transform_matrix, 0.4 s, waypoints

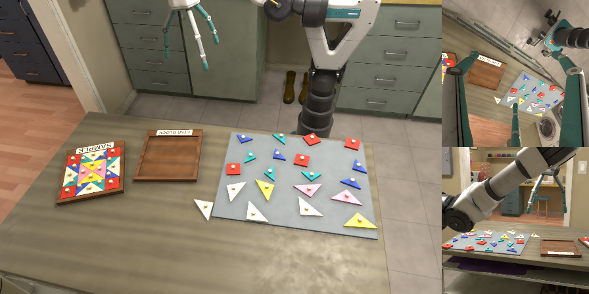R 343 -430 265, 5 10 -99, -7 99 10, 175, tips 0 -96 200, 83 48 200, -83 48 200. Base. Camera 1143 -126 758, -65 -21 -73, -23 97 -7
matrix: -0.996 -0.068 0.052 0.343 -0.063 0.993 0.102 -0.430 -0.058 0.098 -0.993 0.265; gripper: 0.175; thumb: 0.000 -0.096 0.200; index: 0.083 0.048 0.200; middle: -0.083 0.048 0.200
base: 0.000 0.000 0.000

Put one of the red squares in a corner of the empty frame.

matrix: -0.958 -0.270 0.097 0.357 -0.236 0.935 0.266 -0.458 -0.163 0.232 -0.959 0.208
